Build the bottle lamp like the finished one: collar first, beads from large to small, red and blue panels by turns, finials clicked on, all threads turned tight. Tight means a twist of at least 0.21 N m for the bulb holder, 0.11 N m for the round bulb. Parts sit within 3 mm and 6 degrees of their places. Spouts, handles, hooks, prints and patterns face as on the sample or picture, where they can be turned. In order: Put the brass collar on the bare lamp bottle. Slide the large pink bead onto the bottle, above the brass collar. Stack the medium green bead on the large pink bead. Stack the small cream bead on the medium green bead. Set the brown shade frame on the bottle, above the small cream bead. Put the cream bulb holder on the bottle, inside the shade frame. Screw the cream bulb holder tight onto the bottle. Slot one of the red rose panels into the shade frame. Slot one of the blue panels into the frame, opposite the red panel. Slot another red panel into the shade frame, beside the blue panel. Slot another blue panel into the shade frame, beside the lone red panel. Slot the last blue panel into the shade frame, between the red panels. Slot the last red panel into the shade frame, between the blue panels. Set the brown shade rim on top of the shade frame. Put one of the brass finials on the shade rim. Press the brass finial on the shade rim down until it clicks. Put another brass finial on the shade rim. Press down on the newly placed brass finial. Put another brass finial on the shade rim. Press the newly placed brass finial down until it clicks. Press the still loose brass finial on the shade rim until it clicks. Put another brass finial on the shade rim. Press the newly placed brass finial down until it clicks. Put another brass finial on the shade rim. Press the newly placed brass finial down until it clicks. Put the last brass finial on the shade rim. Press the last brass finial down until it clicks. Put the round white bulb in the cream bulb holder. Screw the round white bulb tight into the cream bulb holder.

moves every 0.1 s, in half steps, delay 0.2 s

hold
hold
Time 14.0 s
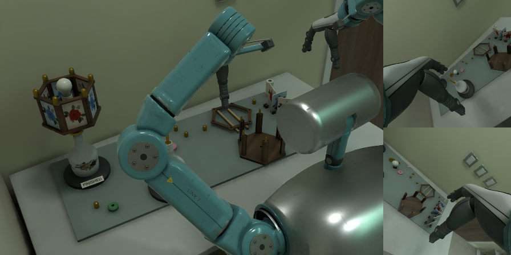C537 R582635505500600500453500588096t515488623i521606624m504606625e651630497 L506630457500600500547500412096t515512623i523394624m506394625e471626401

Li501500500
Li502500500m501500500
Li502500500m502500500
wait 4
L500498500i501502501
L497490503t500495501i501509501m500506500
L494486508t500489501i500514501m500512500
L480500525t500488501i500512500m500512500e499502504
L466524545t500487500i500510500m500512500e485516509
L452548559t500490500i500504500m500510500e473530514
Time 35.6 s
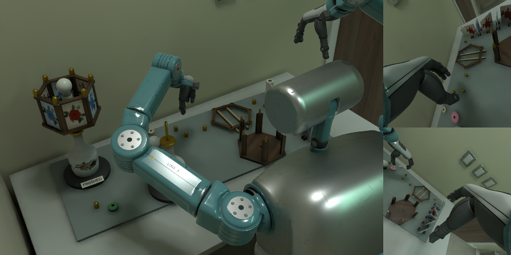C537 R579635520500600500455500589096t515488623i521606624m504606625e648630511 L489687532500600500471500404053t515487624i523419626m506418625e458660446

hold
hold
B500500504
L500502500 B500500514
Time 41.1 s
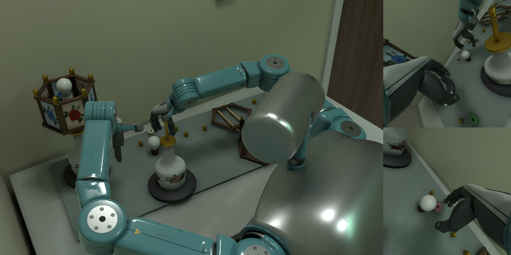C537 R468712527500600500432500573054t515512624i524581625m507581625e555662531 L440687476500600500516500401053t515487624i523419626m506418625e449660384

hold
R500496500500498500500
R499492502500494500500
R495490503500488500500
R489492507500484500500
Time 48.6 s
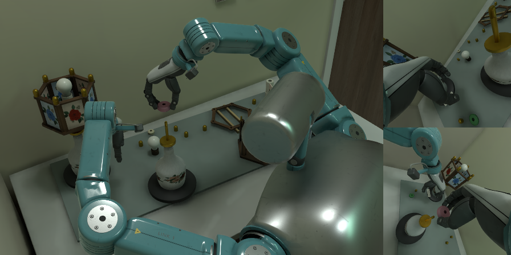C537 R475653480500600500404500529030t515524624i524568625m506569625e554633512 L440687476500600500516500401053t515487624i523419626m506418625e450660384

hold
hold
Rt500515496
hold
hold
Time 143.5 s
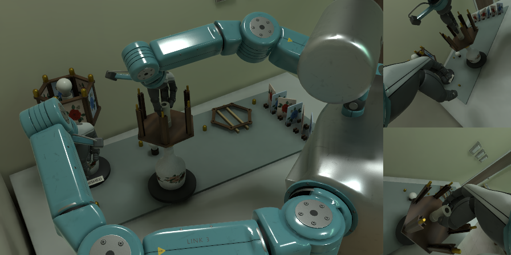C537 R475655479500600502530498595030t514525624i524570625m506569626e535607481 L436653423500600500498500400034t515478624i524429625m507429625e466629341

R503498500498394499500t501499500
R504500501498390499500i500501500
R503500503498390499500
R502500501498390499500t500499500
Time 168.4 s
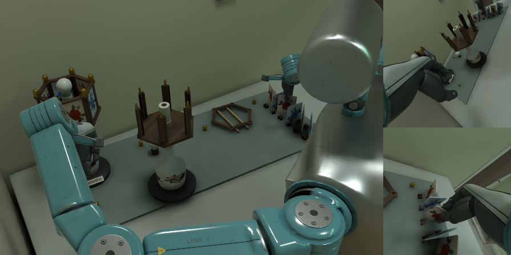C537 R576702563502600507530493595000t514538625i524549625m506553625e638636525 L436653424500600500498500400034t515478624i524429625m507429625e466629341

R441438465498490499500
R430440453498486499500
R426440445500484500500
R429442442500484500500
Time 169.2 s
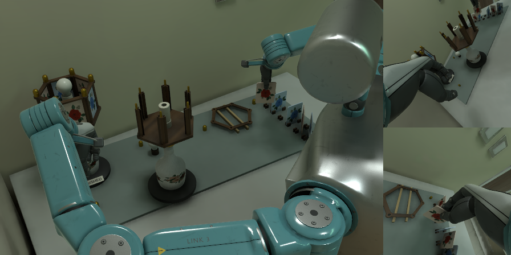C537 R550678544501600508511492599000t514538625i524550625m506553625e618626532 L436653424500600500498500400034t515478624i524429625m507429625e466629341

R439440432498484499500e433448500
R439442432500484500500
R439438432499482502500e436444487
R443440431497482500500e438430475
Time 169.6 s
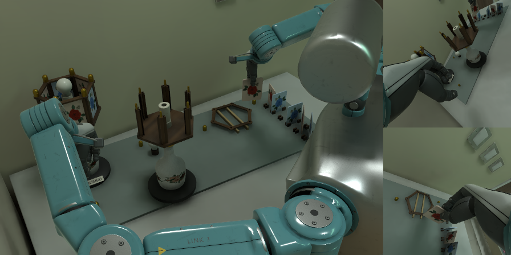C537 R537666530500600508499492600000t515538624i524550625m506553625e603616532 L436653424500600500498500400034t515478624i524429625m507429625e466629341

R443438431500484500500e441418465
R442438429500484500500e442420458
R444440429500484500500e448426453
R444440429499482502500e452432448
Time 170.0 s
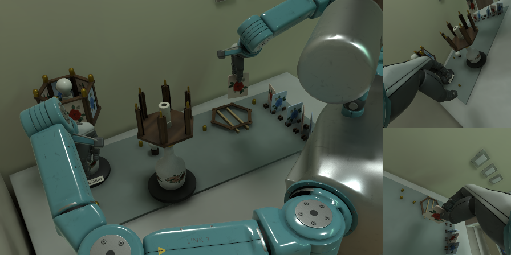C537 R525653515500600507487493599000t515538624i524550625m506553625e590600525 L436653424500600500498500400034t515478624i524429625m507429625e466629341

R444440429499482502500e452448451
R443440428500482500500e451458452
R444444426500484500500e449466451
R444444426500484500500e452468448
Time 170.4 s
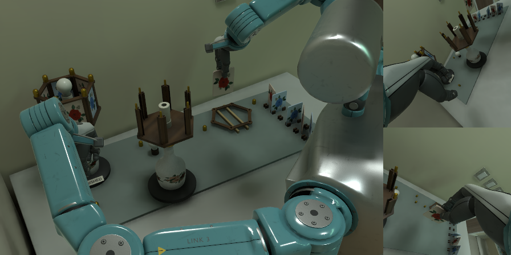C537 R511639498499600507473493596000t515538624i524550625m506553625e579588515 L436653424500600500498500400034t515478624i524429625m507429625e466629341

R444444426499482502500e453472447
R441446426499482502500e453476444
R438452427500484500500e450482438
R436458427500484500500e449488436
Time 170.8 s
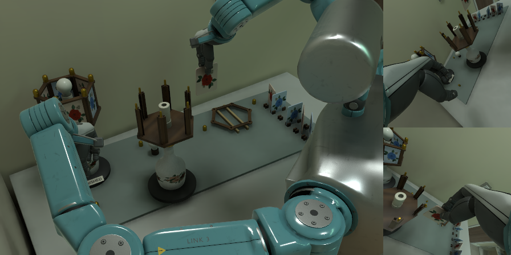C537 R499627482498600507461493592000t515538624i524550625m506553625e569582503 L436653424500600500498500400034t515478624i524429625m507429625e466629341

R437468431499484502500e451494440
R444480439499488502500e455500445
R454500455500492500500e462506458
R466516469e471510472
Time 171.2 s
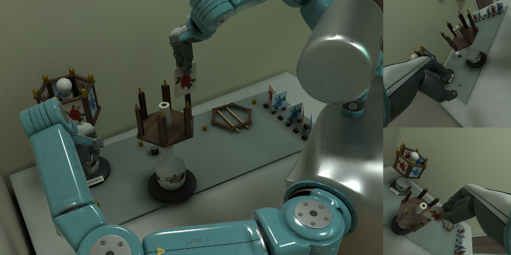C537 R487621469497600506453493588000t515538624i524550625m506553625e558580490 L436653424500600500498500400034t515478624i524429625m507429625e466629341

R480520484
R494518495t504515495
R500510500
hold
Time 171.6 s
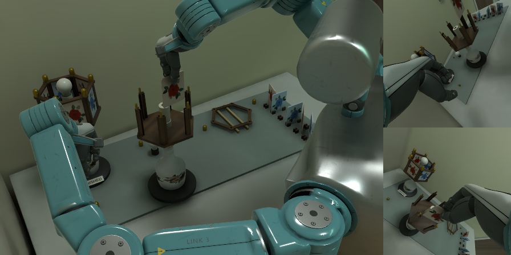C537 R483625465498600506452493587000t515538624i524550625m506553625e554582486 L436653424500600500498500400034t515478624i524429625m507429625e466629341

hold
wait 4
R499502502
R499506502500504500500
R500510500498510499500
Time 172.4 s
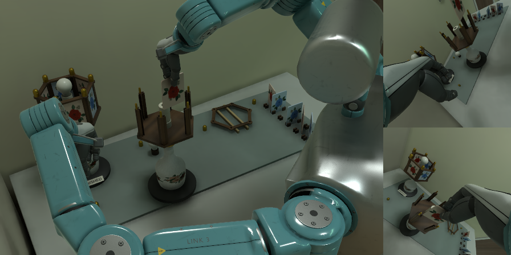C537 R483625466497600506452493587000t515538625i524550625m506553625e554582486 L436653424500600500498500400034t515478624i524429625m507429625e466629341

R500512500498514499500
R499512502498516499500
R499514502498514499500
R500516500498510499500
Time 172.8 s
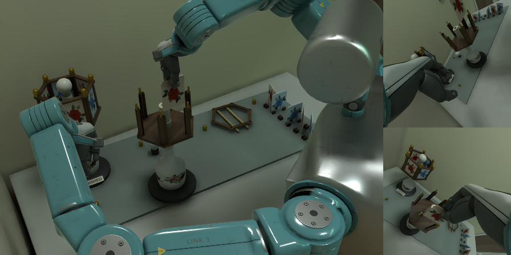C537 R483628466498600505460494591000t515538625i524550625m506553625e552583485 L436653424500600500498500400034t515478624i524429625m507429625e466629341

R500516500
R500514500
R500512500
hold
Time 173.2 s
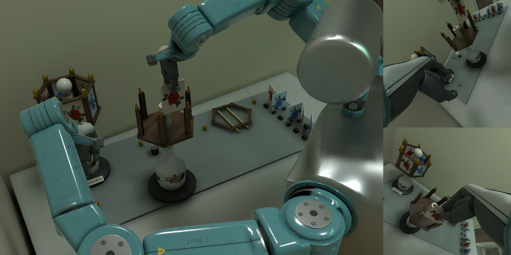C537 R483631466499600505464495593000t515538625i524550625m506553625e550585485 L436653424500600500498500400034t515478624i524429625m507429625e466629341

hold
hold
R500508500498500499500
R499518502
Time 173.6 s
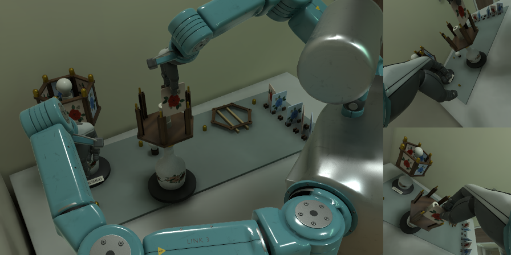C537 R483632466499600505464495593000t515538625i524550625m506553625e550585485 L436653424500600500498500400034t515478624i524429625m507429625e466629341

R499528502498500496500
R497534500
R497544500e492510504
R500550500
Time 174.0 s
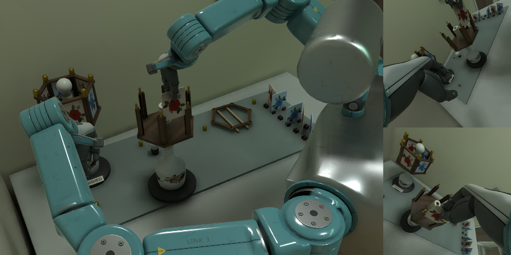C537 R482638466501600504464497593000t515538625i524550625m506553625e549587486 L436653424500600500498500400034t515478624i524429625m507429625e466629341

R502552501
R500552500
R500542500
R500528500
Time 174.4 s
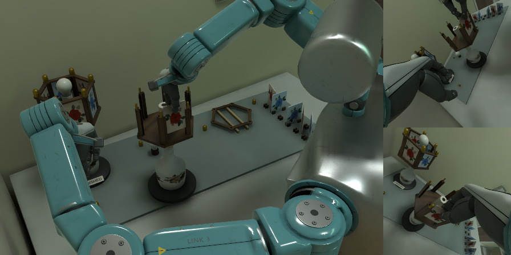C537 R483649466501600504464497593000t515538625i524550625m506553625e547590487 L436653424500600500498500400034t515478624i524429625m507429625e466629341

R500514500
hold
hold
hold
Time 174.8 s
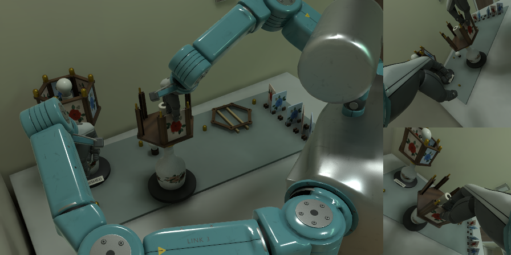C537 R483652466501600504464497593000t515538625i524550626m506553625e546592488 L436653424500600500498500400034t515478624i524429625m507429625e466629341

Rt502508498i499499500m500497499
Rt500499500i500501500m500499500
Rm500501500
Rt500499500i500502501m500502500
Rt500499500i500504501m500503500
Rt501498500i500505501m500503500
Rt501493499i501514500m500507500
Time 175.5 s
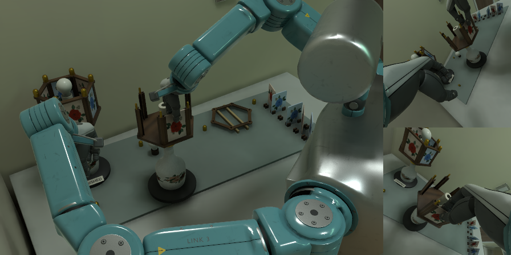C537 R482652466501600504464497593002t515535625i523551626m506555626e546592488 L436653424500600500498500400034t515478624i524429625m507429625e466629341

Rt500494499i501516499
Rt500498500i501512500
Rt500501500i500502499
Rt500502500
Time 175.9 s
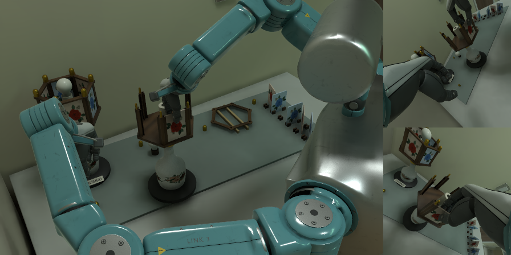C537 R483652466501600504464497593017t515530624i524563625m506561626e546592488 L436653424500600500498500400034t515478624i524429625m507429625e466629341

hold
Ri500499500
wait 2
R500490500
R500476500
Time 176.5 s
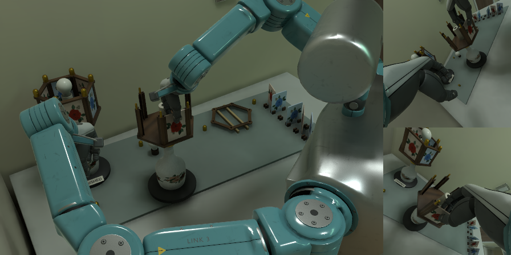C537 R483652466501600504464497593015t515531624i524562625m506562626e546592488 L436653424500600500498500400034t515478624i524429625m507429625e466629341

R503456503
R511442509
R534446528e541470526
R561462549e562470553
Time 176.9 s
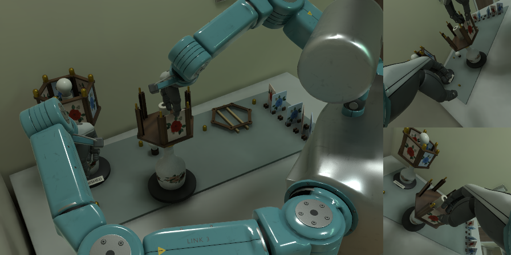C537 R483644467501600504464497593015t515531624i524562625m506562626e548589488 L436653424500600500498500400034t515478624i524429625m507429625e466629341

R578488563497498500500e573482572
R583512570e575498579
R581530568498498499500e573510578
R579536567e574518573
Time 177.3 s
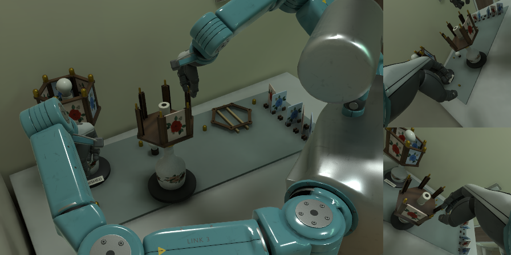C537 R500641481500600502463498593015t515531624i524562625m506562626e563585502 L436653424500600500498500400034t515478624i524429625m507429625e466629341

R578540566498498499500e577524567
R577544567498498499500
R575546566
R575548566498498499500
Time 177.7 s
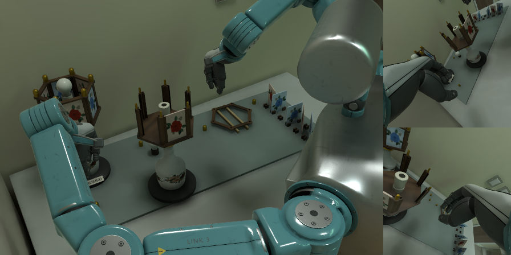C537 R515648493500600502461499592015t515531624i524562625m506562626e579590516 L436653424500600500498500400034t515478624i524429625m507429625e466629341

R574548565498496499500
R572548566e598556541
R572550566501498498500e600562532
R572550566500498500500e606578525
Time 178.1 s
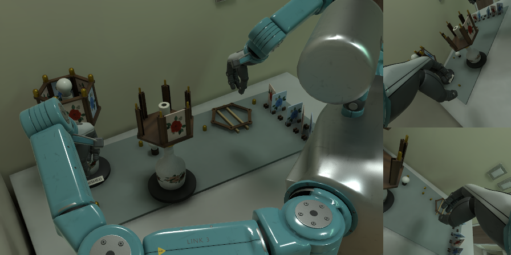C537 R532660508500600501459500591015t515531624i524562625m506562626e599602527 L436653424500600500498500400034t515478624i524429625m507429625e466629341

R572552566498498499500e614588515
R572552566498498499500
R569550567500498500500
R571550568500498500500
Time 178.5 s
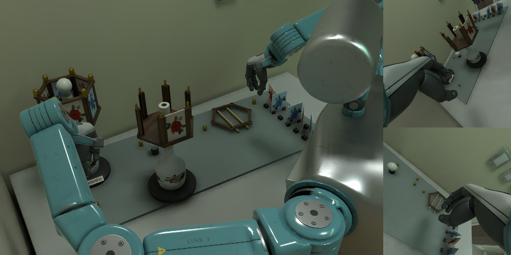C537 R548671522500600500458501591015t515531624i524562625m506562626e622620530 L436653424500600500498500400034t515478624i524429625m507429625e466629341

R573552569
R573552569500498500500
R570550570
R570550570498498499500
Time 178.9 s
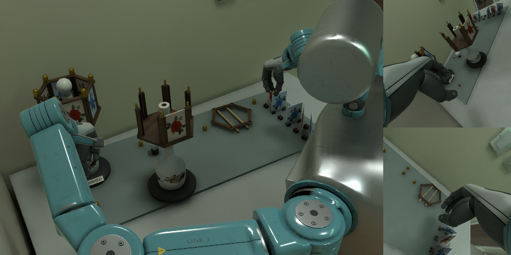C537 R561680535500600499456501590015t515531624i524562625m506562626e644642521 L436653424500600500498500400034t515478624i524429625m507429625e466629341

R568552568
R565554566500498500500
R554552554
R541548541501498498500e517518473
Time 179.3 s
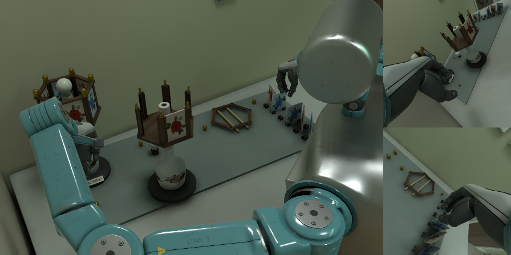C537 R577693551500600498455502589015t515531624i524562625m506562626e656651508 L436653424500600500498500400034t515478624i524429625m507429625e466629341

R524536525
R510524510
R502514504
hold
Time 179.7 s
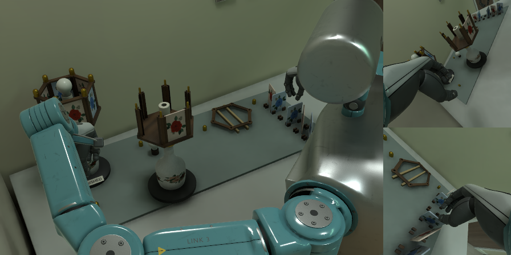C537 R581699555501600498454502589015t515531624i524562625m506562626e659654504 L436653424500600500498500400034t515478624i524429625m507429625e466629341

hold
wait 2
R501504498
R501512498
R503520497500498500500
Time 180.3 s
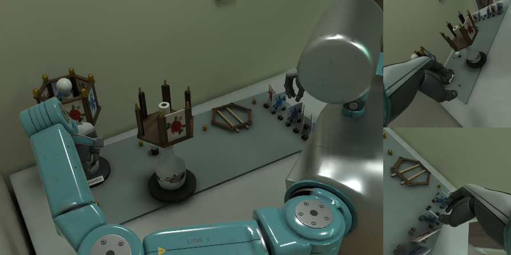C537 R581700555501600499454502589015t515531624i524562625m506562626e659654504 L436653424500600500498500400034t515478624i524429625m507429625e466629341

R501526498
R501524498
R500516500
hold
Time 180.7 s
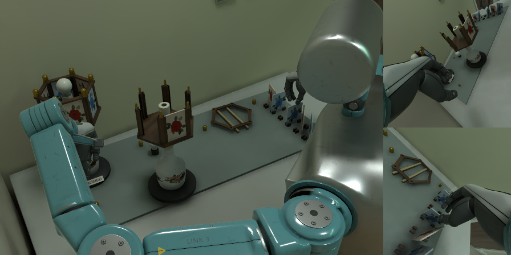C537 R581705555501600499453502588015t515531624i524562625m506562626e659654504 L436653424500600500498500400034t515478624i524429625m507429625e466629341

R500502500
R499506502
R497514503
R497518503
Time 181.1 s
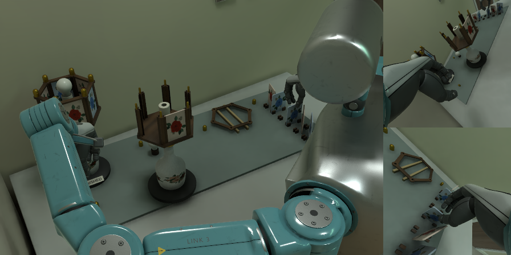C537 R581706555501600499454502589015t515531624i524562625m506562626e659654504 L436653424500600500498500400034t515478624i524429625m507429625e466629341

R500520500
R500512500
hold
R500500500
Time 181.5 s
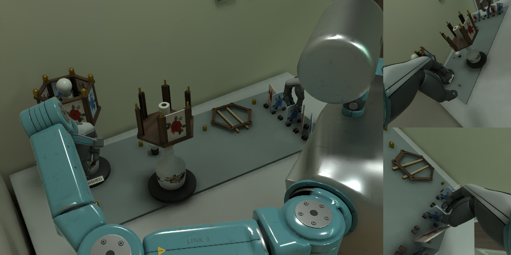C537 R581710555501600499454502589015t515531624i524562625m506562626e659654504 L436653424500600500498500400034t515478624i524429625m507429625e466629341

hold
hold
Rt500505500i500495500m500494500
hold
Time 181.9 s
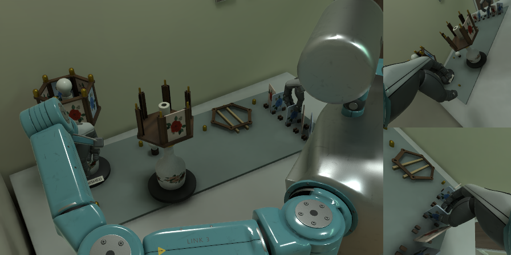C537 R581710555501600499454502589015t515531624i524562625m506562626e659654504 L436653424500600500498500400034t515478624i524429625m507429625e466629341

Ri500495500m500494499
Rt500504500i500495500m500494499
Rt500504500i500495500m500495500
Rt500504500i500495500m500496500
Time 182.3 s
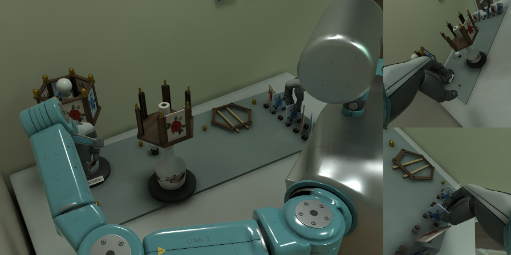C537 R581710555501600499454502589003t515537624i524556626m506554625e659654504 L436653424500600500498500400034t515478624i524429625m507429625e466629341

Rt500502499i500499499m500499499
Rt501507497i499498498m500498497
Rt501511496i499497498m500496497
Rt501511496
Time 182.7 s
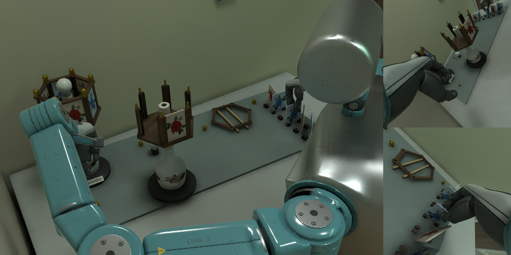C537 R581710555501600499454502589000t515538624i524553625m506553625e659654504 L436653424500600500498500400034t515478624i524429625m507429625e466629341

Ri499496499m499495498
hold
R500492500t501509497
R500482500m500494497
R498466499
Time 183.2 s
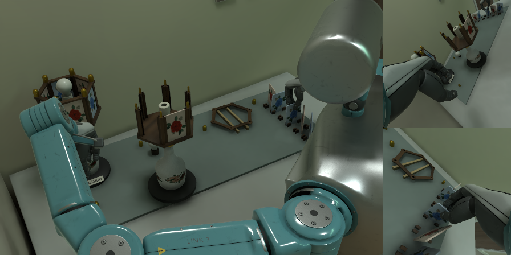C537 R581709555501600499454502589000t515539624i524553625m506553625e659654504 L436653424500600500498500400034t515478624i524429625m507429625e466629341

R493452499
R473442496
R449436492500500500500
R429432486502500501500
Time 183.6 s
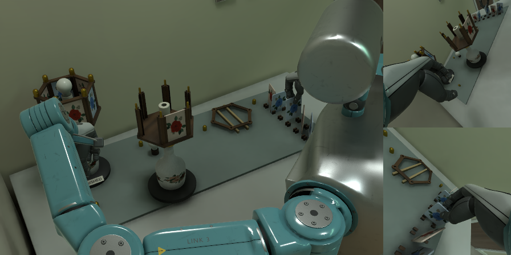C537 R579700555501600499454502589000t516539624i524553625m507552625e658651506 L436653424500600500498500400034t515478624i524429625m507429625e466629341

R417432479
R412432472
R414432469502500501500
R415432465
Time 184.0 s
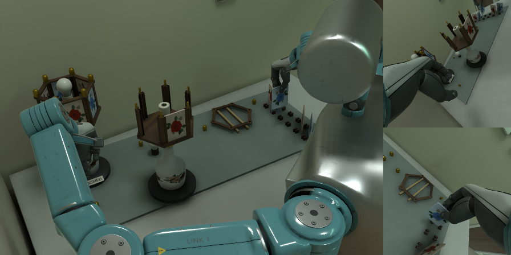C537 R562686551500600499454501589000t516539624i524553625m507552625e647642519 L436653424500600500498500400034t515478624i524429625m507429625e466629341

R418432462502498501500
R419432460502498501500
R420432458e416424524
R420432456502500501500e412420516
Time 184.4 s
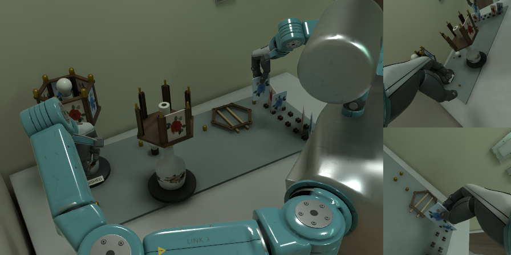C537 R545671543500600501453499588000t516539624i524553625m507552625e630629529 L436653424500600500498500400034t515478624i524429625m507429625e466629341

R424430454e417424507
R424432451502498501500e414430497
R424430451e416428489
R425432449502500501500
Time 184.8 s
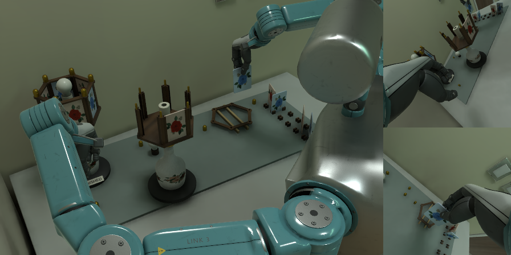C537 R528657533499600502453498588000t516539624i524553625m507552625e612612531 L436653424500600500498500400034t515478624i524429625m507429625e466629341

R424432448503500503500
R425436447
R425436447502498501500
R423436445502498501500
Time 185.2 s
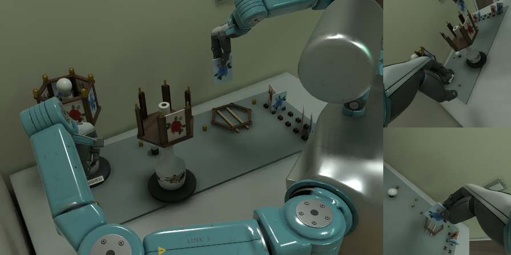C537 R512643523498600503453496588000t516539624i524553625m507552625e594600526 L436653424500600500498500400034t515478624i524429625m507429625e466629341

R422438444e419454447
R419444444502500501500e421458441
R419446444503500503500e424468438
R415452443e421478433
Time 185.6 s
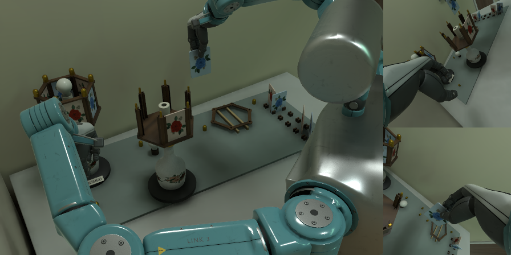C537 R493628509498600504452495588000t516539624i524553625m507552625e576590515 L436653424500600500498500400034t515478624i524429625m507429625e466629341

R413460445e420486427
R415472449502498501500
R420486456503498503500
R437504467
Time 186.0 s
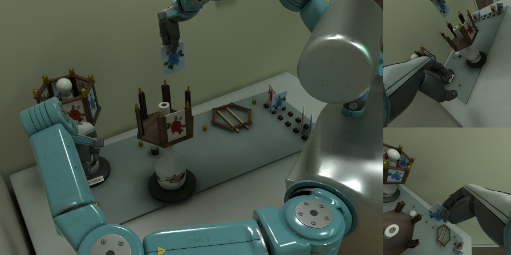C537 R476621498498600505451494587000t516539624i524553625m507552625e559587500 L436653423500600500498500400034t515478624i524429625m507429625e466629341

R454520478
R475522490
R491518498
R499510502
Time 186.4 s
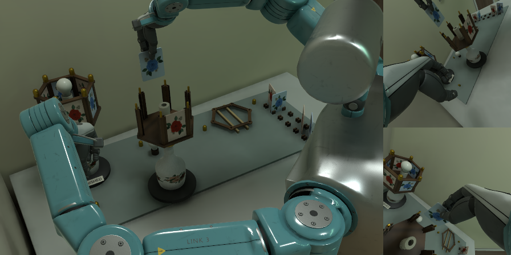C537 R467624494497600506451493587000t516539624i524553625m507552625e550590492 L436653424500600500498500400034t515478624i524429625m507429625e466629341

hold
R500502500
hold
hold
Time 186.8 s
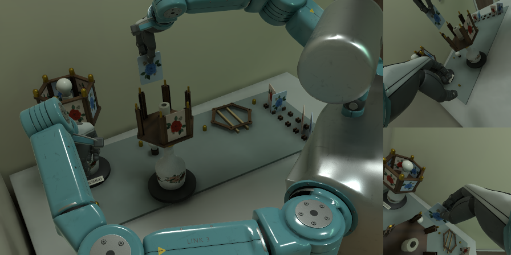C537 R467625494497600506451493587000t516539624i524553625m507552625e550591493 L436653424500600500498500400034t515478624i524429625m507429625e466629341

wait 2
R500510500500498500500
R502520501500494500500
R502526501499492502500
R500524503
R500520500502498501500e503500505
